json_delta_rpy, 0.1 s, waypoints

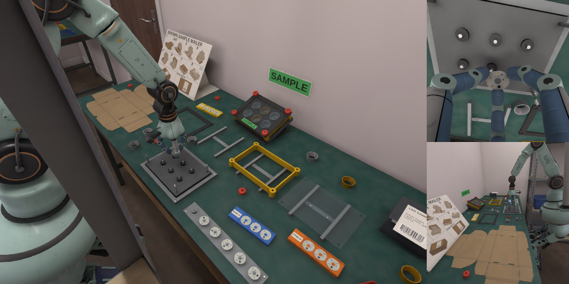R 359 52 92, 1 -1 -100, 13 99 -1, 27, tips 0 -22 147, 19 11 147, -19 10 146. Base. Camera 204 -607 694, 32 69 -65, 89 -46 -4

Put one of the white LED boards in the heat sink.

{"arm": {"position": {"x": 5.3, "y": 38.9, "z": -5.8}, "rotation": {"roll": 0.6, "pitch": 0.0, "yaw": 0.5}, "grip": 0.09, "thumb": {"thumb_x": 0.0, "thumb_y": 3.6, "thumb_z": -1.4}, "index": {"index_x": -5.2, "index_y": -2.5, "index_z": -2.3}, "middle": {"middle_x": 5.6, "middle_y": -3.4, "middle_z": -2.5}}}
